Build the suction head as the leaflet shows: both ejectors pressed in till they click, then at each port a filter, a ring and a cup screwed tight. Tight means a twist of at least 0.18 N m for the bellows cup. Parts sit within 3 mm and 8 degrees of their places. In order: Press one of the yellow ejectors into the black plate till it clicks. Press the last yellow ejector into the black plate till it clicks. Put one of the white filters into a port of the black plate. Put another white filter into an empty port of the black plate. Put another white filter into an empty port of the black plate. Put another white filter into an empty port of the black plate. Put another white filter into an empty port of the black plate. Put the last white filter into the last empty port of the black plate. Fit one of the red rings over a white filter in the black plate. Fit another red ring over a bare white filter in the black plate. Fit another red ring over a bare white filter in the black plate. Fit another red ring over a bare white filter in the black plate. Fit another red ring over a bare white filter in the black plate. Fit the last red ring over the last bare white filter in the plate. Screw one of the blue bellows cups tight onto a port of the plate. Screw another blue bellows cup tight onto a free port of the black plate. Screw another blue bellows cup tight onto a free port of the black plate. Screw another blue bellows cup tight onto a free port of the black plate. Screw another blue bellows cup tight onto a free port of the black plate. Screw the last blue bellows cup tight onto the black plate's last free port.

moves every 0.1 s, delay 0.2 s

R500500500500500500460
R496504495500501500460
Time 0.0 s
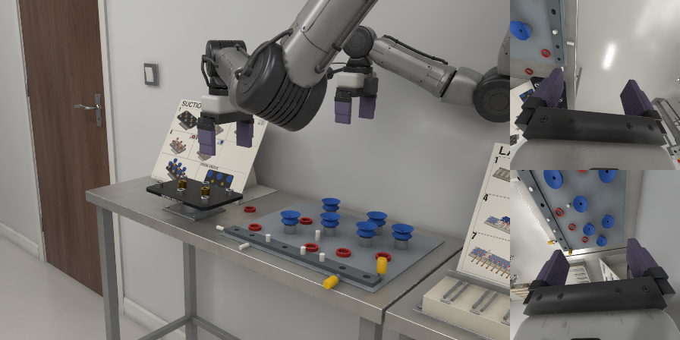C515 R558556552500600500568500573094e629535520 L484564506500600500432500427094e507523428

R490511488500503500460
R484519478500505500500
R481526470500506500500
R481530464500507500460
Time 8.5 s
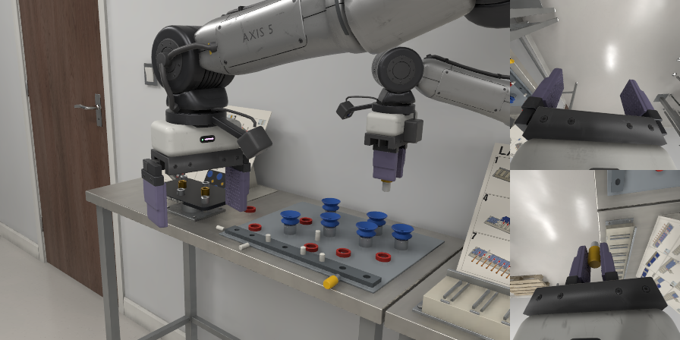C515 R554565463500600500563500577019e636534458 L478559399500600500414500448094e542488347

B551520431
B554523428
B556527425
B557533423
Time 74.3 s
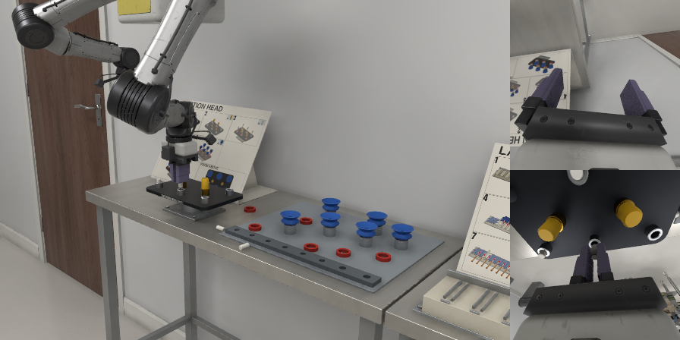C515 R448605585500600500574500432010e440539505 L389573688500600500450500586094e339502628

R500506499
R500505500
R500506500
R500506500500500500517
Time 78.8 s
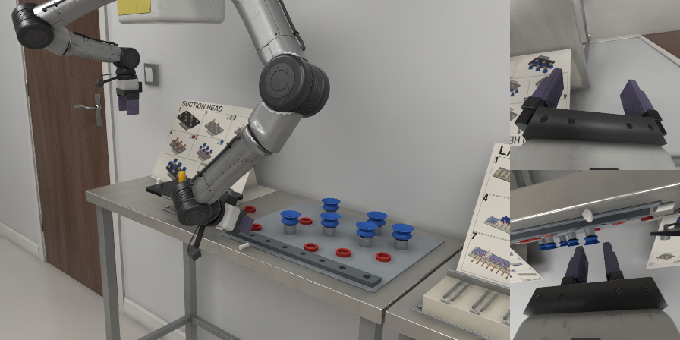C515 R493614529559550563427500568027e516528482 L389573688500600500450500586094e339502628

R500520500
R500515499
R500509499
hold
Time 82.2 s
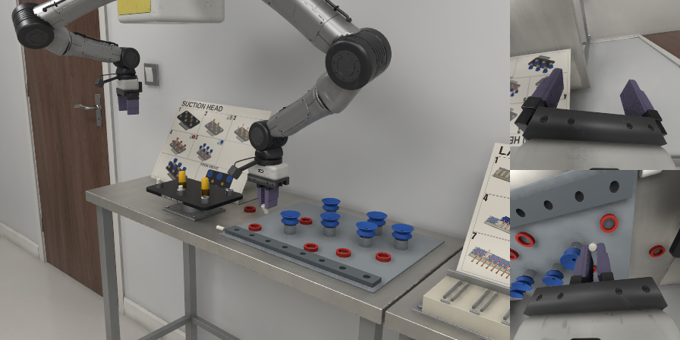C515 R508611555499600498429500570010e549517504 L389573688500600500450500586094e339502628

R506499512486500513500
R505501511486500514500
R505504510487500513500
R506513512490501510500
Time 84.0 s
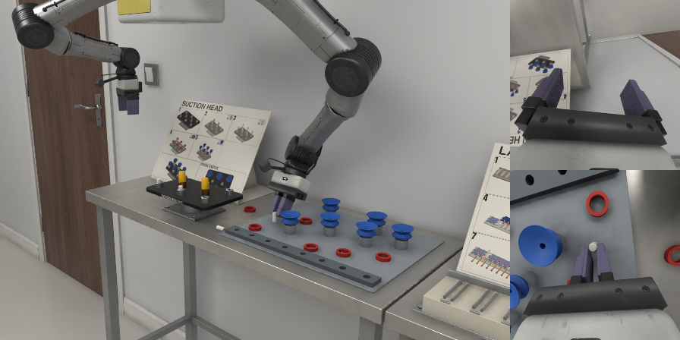C515 R514623567465587465429500570010e552523531 L389573688500600500450500586094e339502628

R500504500
hold
R500500500
R500499500
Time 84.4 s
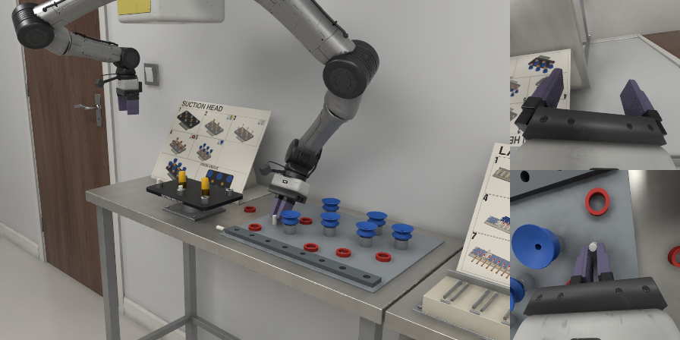C515 R514625567465587465429500571014e551524532 L389573688500600500450500586094e339502628

hold
hold
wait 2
R500487500
R500475500500502500500
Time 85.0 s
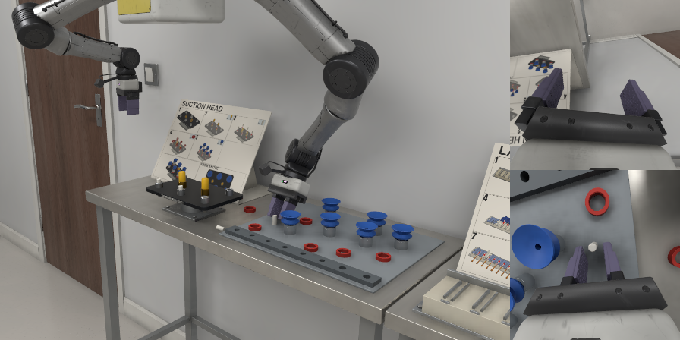C515 R514625567465587465429500571028e551524532 L389573688500600500450500586094e339502628

R499472500501511499500
R497476500502522497500
R496485500503534495500
R498494501504542494500
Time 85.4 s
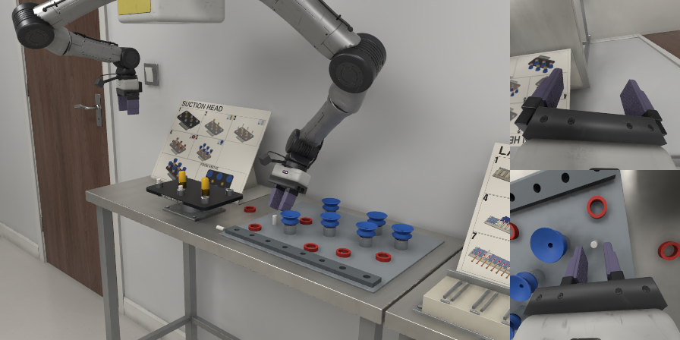C515 R514617567464587468434500575028e554520528 L389573688500600500450500586094e339502628

R498499502503547493500
R499500502501547493500
R499501502500547492500
R500501501499548492500
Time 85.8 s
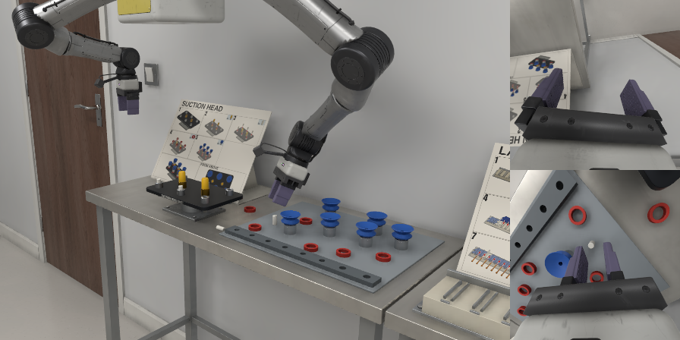C515 R513613567461592494485500599028e552517511 L389573688500600500450500586094e339502628

R499501500498548493500
R500501499496547493500
R501501499495547494500
R501501498494548495500
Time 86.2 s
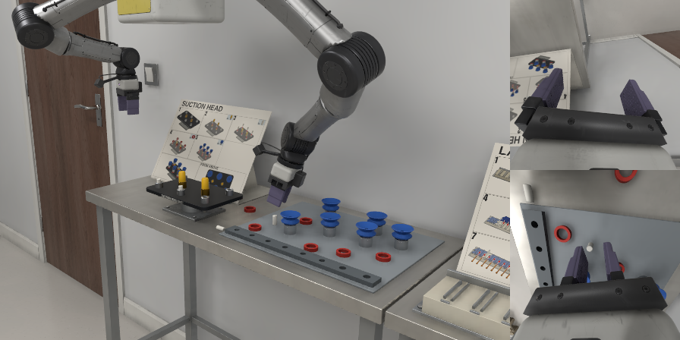C515 R513613568475596515551500586028e543520498 L389573688500600500450500586094e339502628

R500501497493548496500
R499501497493547497500
R499501497492547498500
R499501497492547500500e477514499
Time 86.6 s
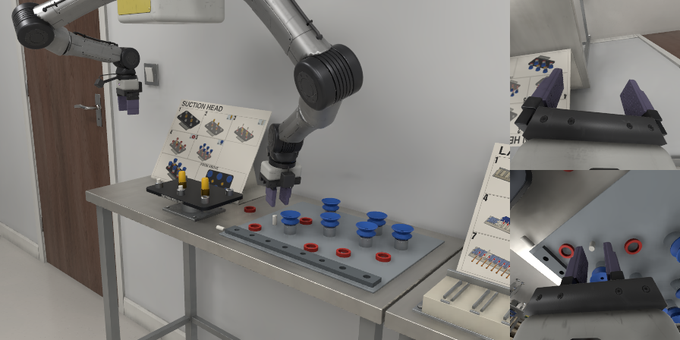C515 R513613567494598517594500533028e531526490 L389573688500600500450500586094e339502628

R498500497493545501500
R499500497493542502500
R498500497495533502500
R499501498497524502500
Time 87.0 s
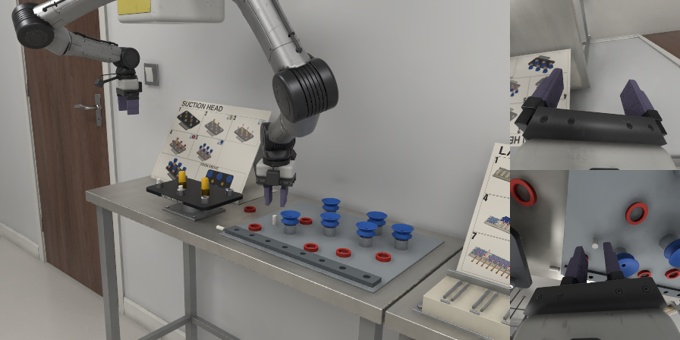C515 R513613566502600507594500467028e520532489 L389573688500600500450500586094e339502628

R499500499498514501500
R499500500499507501500
R500500500500503500500
R500500500500501500500
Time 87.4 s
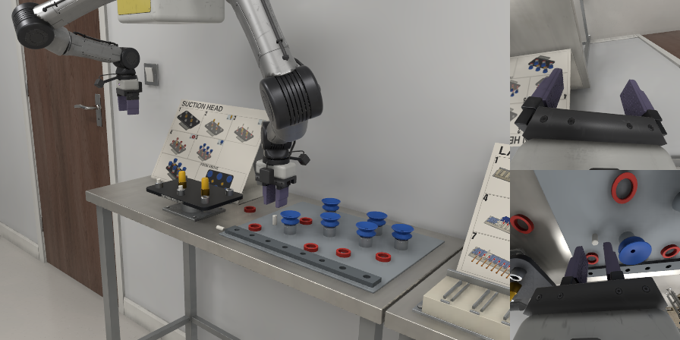C515 R512613565501600501575500434028e515535490 L389573688500600500450500586094e339502628

R500500500
hold
R500502500
R500511499
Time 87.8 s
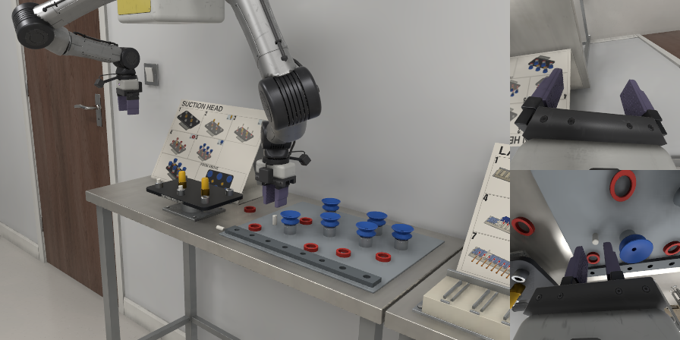C515 R512613565500600500573500432028e514535490 L389573688500600500450500586094e339502628

R500520499
R500521500
R500518500500500500472
R501512500
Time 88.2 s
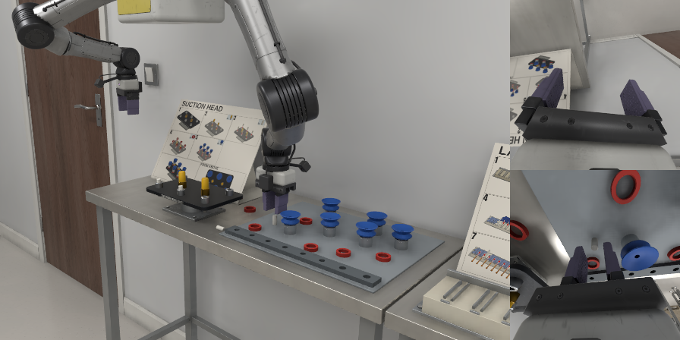C515 R512619564500600500574500432028e513536491 L389573688500600500450500586094e339502628

R500506500
R500502500
hold
hold
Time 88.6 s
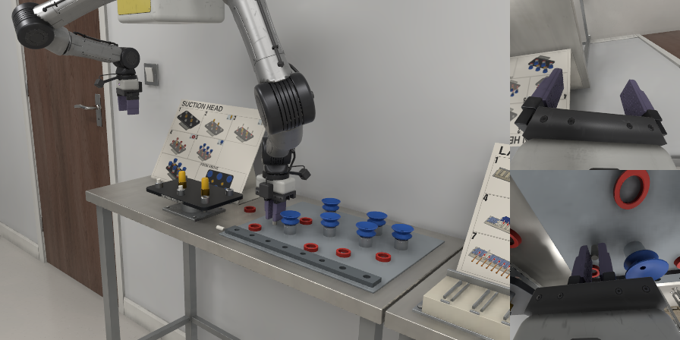C515 R512623565500600500574500432011e512538493 L389573688500600500450500586094e339502628

R495488503e504498498
R488476507
R477471516
R464473523
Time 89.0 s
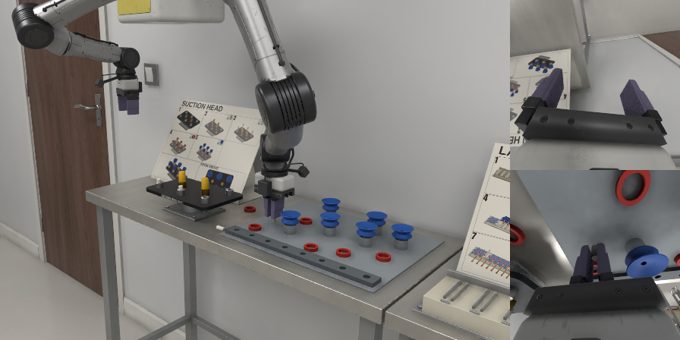C515 R511620565500600500574500432010e513537492 L389573688500600500450500586094e339502628

R457474528
R458474528
R460475526
R462478525e481514523
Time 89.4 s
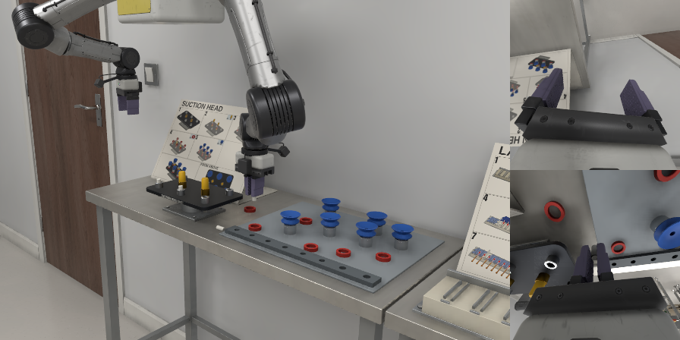C515 R496608575500600500574500432010e508541496 L389573688500600500450500586094e339502628

R471489519
R482501512
R491507505
R496507502
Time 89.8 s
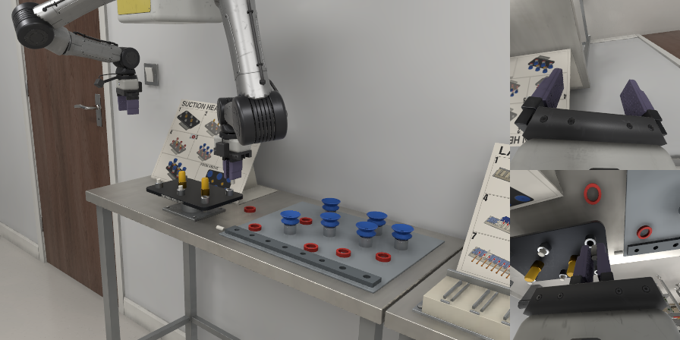C515 R483601585501600500573500432010e500547504 L389573688500600500450500586094e339502628

hold
hold
hold
R501501499
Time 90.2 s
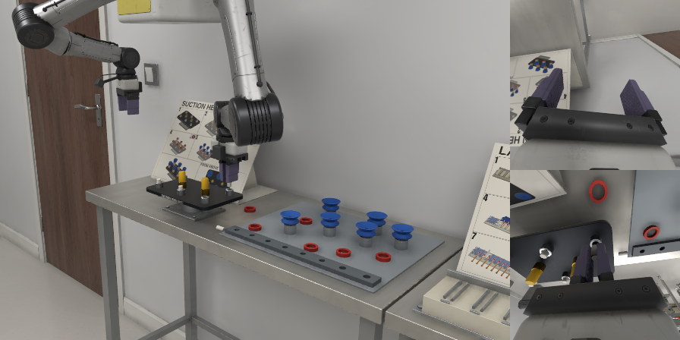C515 R481604586500600500574500432010e498548506 L389573688500600500450500586094e339502628

R501504499
R501506498
R500506499
R500505500
R500505500
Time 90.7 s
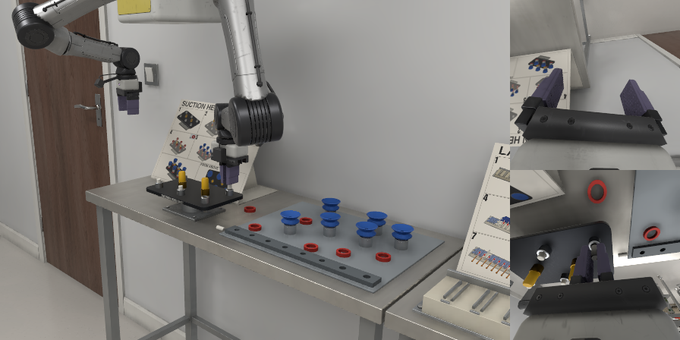C515 R481605585500600500574500432010e498548506 L389573688500600500450500586094e339502628

R501507500
R500507499
R500506499
R500505499500500500518
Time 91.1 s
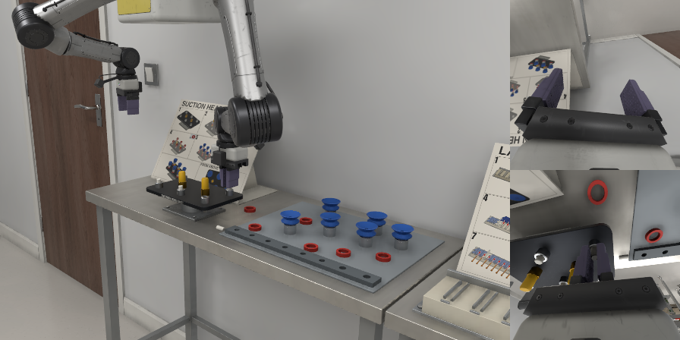C515 R481608585500600500574500432010e498548506 L389573688500600500450500586094e339502628

hold
hold
hold
hold
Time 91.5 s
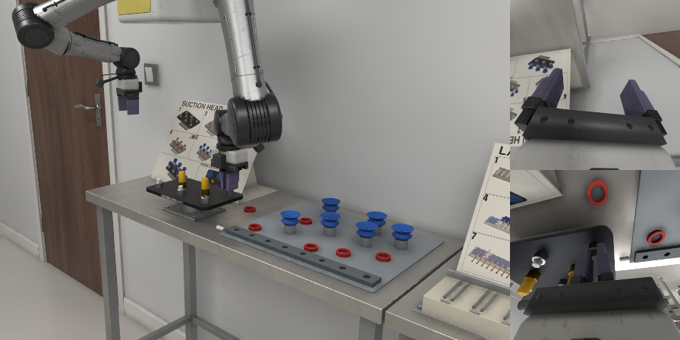C515 R481609585500600501574500432010e498548506 L389573688500600500450500586094e339502628

R500500501
hold
hold
R500499499
R500491497500497499500
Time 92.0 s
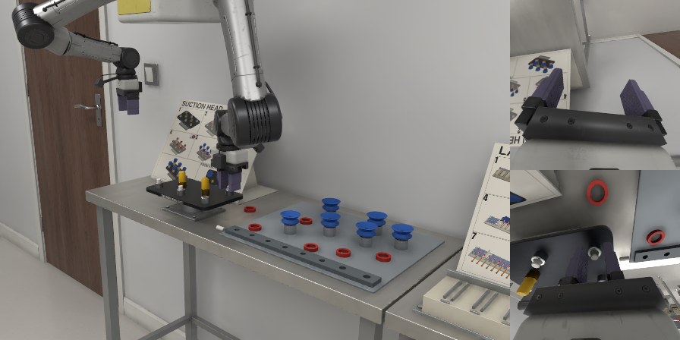C515 R481610585500600500574500432028e498548506 L389573688500600500450500586094e339502628

R500485493501491499500
R500489486503477498500
R499497478505463497500e530485482
R498502472506456498500e535481480
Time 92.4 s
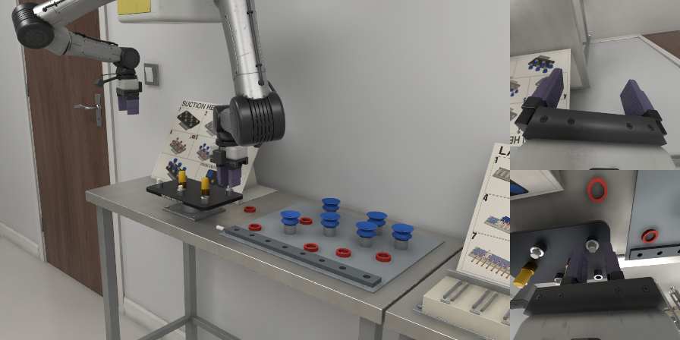C515 R481605583501600502580500440028e499547505 L389573688500600500450500586094e339502628

R498503471506455499500e534479480
R497503471506455500500e532478482
R496503472507455501500e531477484
R496504472507455502500e530477488
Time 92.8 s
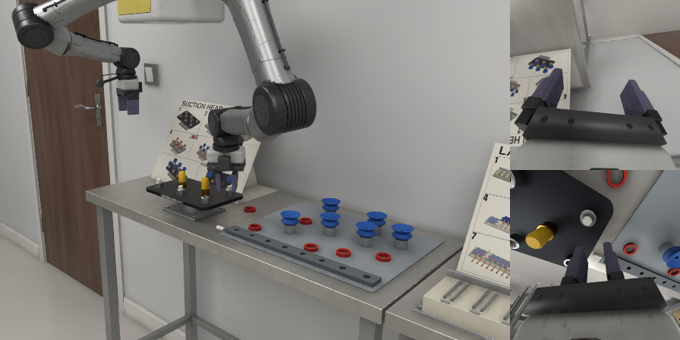C515 R480606572501599511600500499028e512540497 L389573688500600500450500586094e339502628

R496505473506456503500
R496510477505462504500
R497515482503471503500
R498518489501484502500
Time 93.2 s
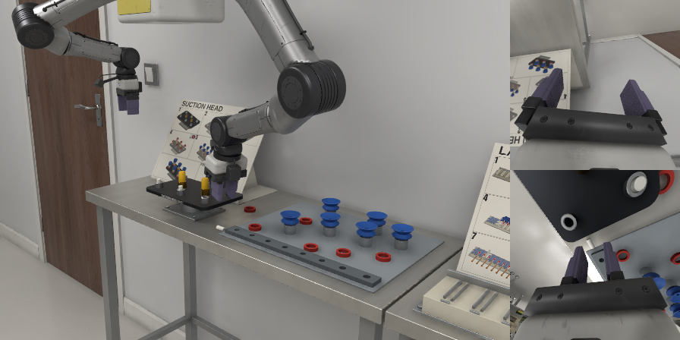C515 R478608560488598517581499559028e525530491 L389573688500600500450500586094e339502628

R499517495
R499512498
R500507499
hold
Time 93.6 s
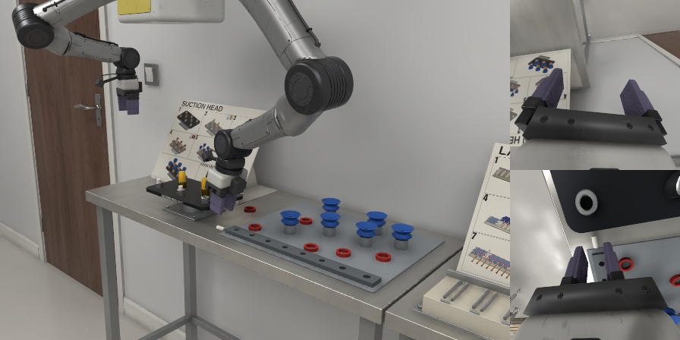C515 R477615556482597516567500574028e528529492 L389573688500600500450500586094e339502628

hold
hold
R498508501
R497516502500501500500
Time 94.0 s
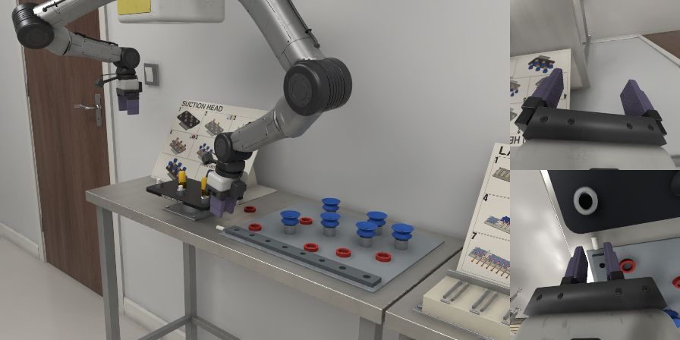C515 R477616556482597516567500574028e528529493 L389573688500600500450500586094e339502628

R496519503
R497517503
R498515503
R498513502
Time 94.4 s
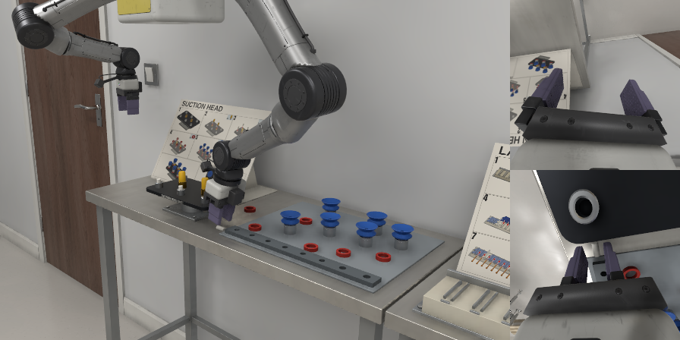C515 R476622557482597516568500573028e526532495 L389573688500600500450500586094e339502628

R498509501
R499505501
hold
hold
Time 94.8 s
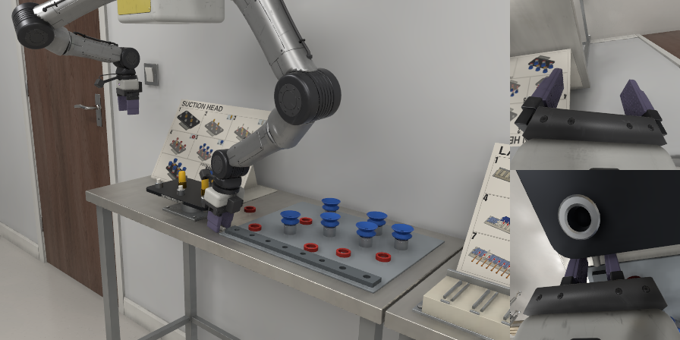C515 R475627558482597516568500573028e524535497 L389573688500600500450500586094e339502628

R500500499500500500472
hold
hold
hold
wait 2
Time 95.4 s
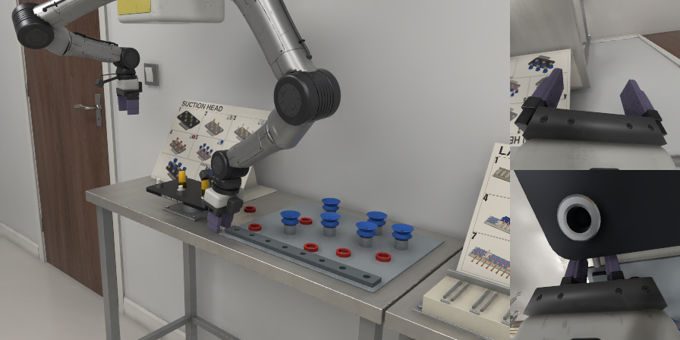C515 R475628558482597516568500573027e523535497 L389573688500600500450500586094e339502628

hold
hold
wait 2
R501493499
R503487498
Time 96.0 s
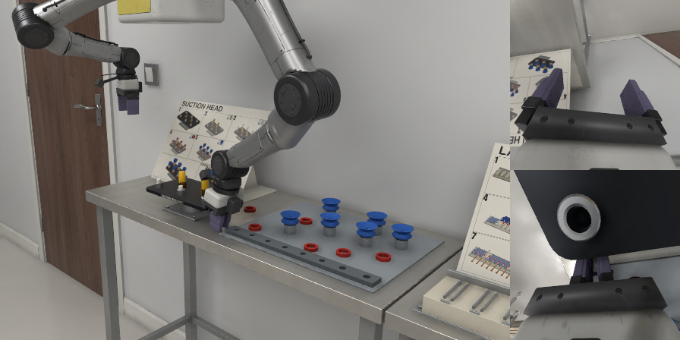C515 R475628558482597516568500573010e523535497 L389573688500600500450500586094e339502628

R505486495
R505488493
R505490490
R506492488500498500500
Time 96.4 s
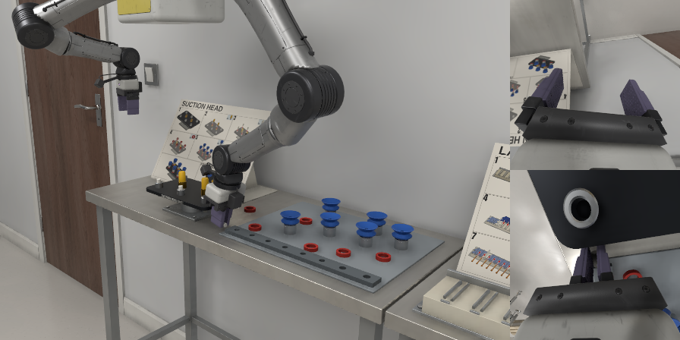C515 R476623557482597516568500573010e525533495 L389573688500600500450500586094e339502628

R506496487500488500500e514490500
R504499487500475500500e521492511
R503500484500461500500e527492520
R503500479500451500500e530491527
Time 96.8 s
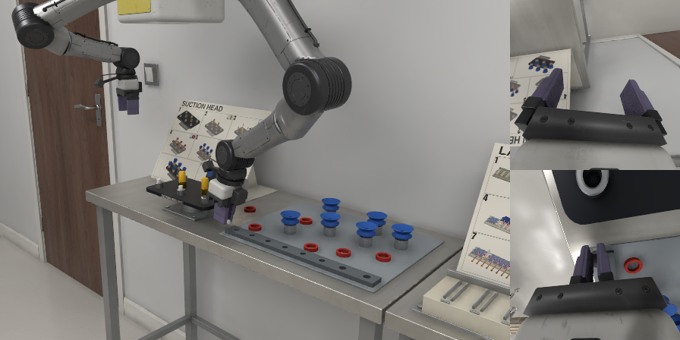C515 R479620552481597515563500578010e528528492 L389573688500600500450500586094e339502629

R505500476500445500500e528491529
R506501476499444500500e516495518
R505502477499446500500e504500505
R504503480499450500500e497503500
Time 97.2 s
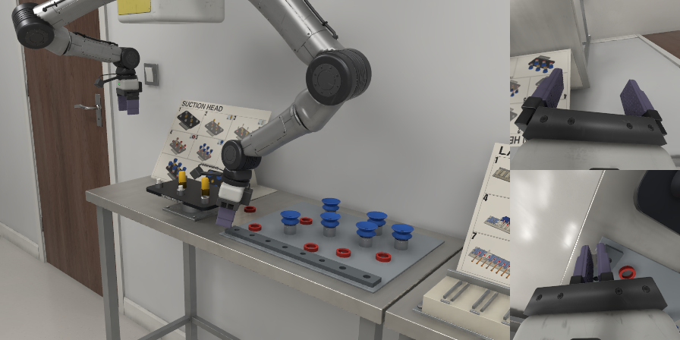C515 R480620544476597501501499600010e540525501 L389573688500600500450500586094e339502628

R504508486499464500500e496505501
R503511492500480500500e494505500
R501511495500492500500e493505497
R500507497e493503496
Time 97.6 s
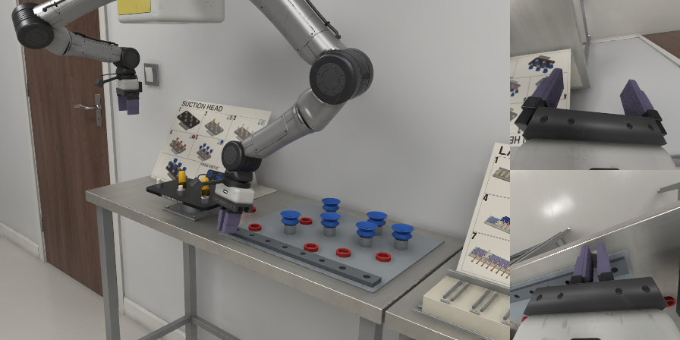C515 R482622535481597485438500578010e540525503 L389573688500600500450500586094e339502628

Re496502497
R500501501
hold
R500500500
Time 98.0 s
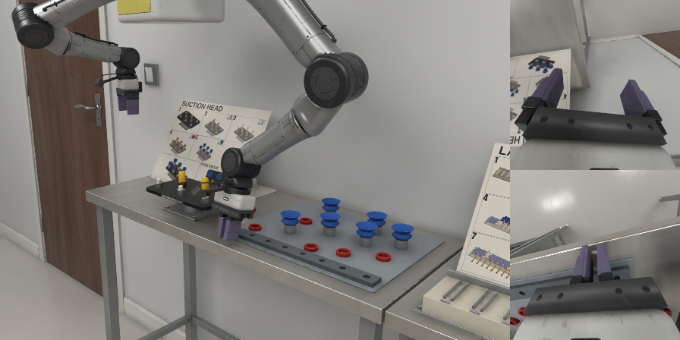C515 R482625534482597483432500573010e538527502 L389573688500600500450500586094e339502628

hold
R500501500
R500503500
R500505500
R501506500
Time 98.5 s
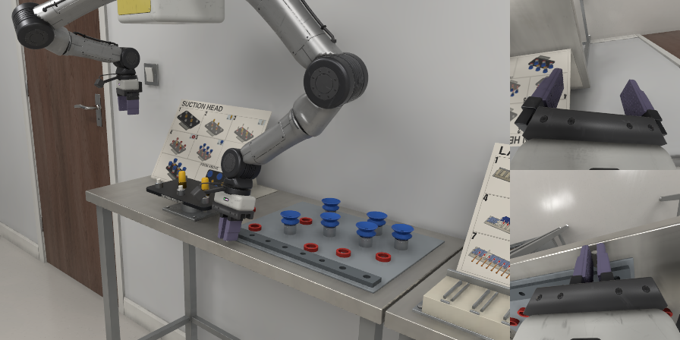C515 R482626534482597484432500574010e538527502 L389573688500600500450500586094e339502628

R500505500500499500518
R500503500
R500501500500500500500
R500500500
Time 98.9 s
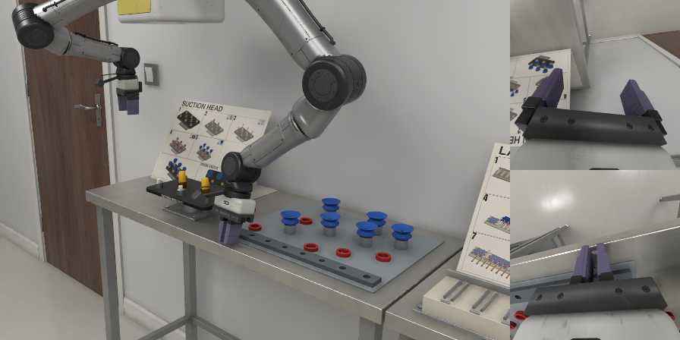C515 R482628534483597483432500573010e537528503 L389573688500600500450500586094e339502628

hold
hold
hold
hold
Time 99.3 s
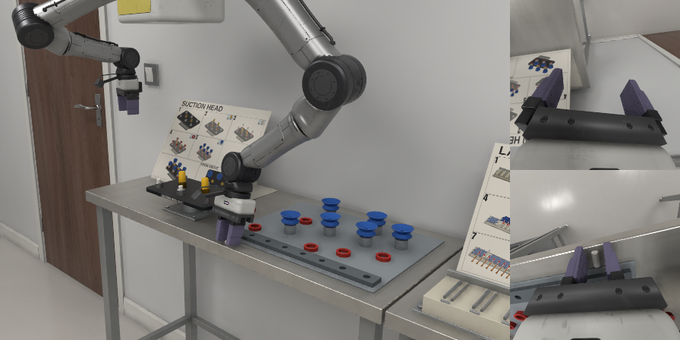C515 R482628534482597484432500573028e537528503 L389573688500600500450500586094e339502628

hold
R499487500
R499475499501500499500
R500478499505500495500
R500488499509500491500
